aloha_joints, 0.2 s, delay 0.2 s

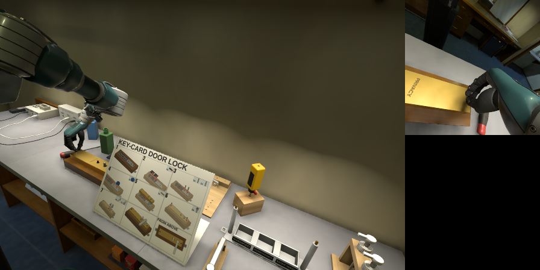R joints 57 -4 -96 57 -78 78 76, 362 167 93, -4 -2 -100, -94 33 3, 0, tips 15 39 124, 24 53 126, 6 55 125, -10 41 60, -21 41 54. Torso joints 905. Base. Camera -179 -702 637, 84 33 -42, 41 -91 11
[0.993, -0.074, -1.670, 0.999, -1.360, 1.362, 1.334, 0.00, 0.015, 0.039, 0.124, 0.024, 0.053, 0.126, 0.006, 0.055, 0.125, -0.010, 0.041, 0.060, -0.021, 0.041, 0.054, 0.905, 0.000, 0.000, 0.000]

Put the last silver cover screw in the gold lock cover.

[0.995, -0.072, -1.667, 0.994, -1.358, 1.364, 1.326, 0.00, 0.014, 0.042, 0.123, 0.024, 0.051, 0.124, 0.006, 0.053, 0.124, -0.010, 0.041, 0.060, -0.021, 0.040, 0.054, 0.905, 0.000, 0.000, 0.000]
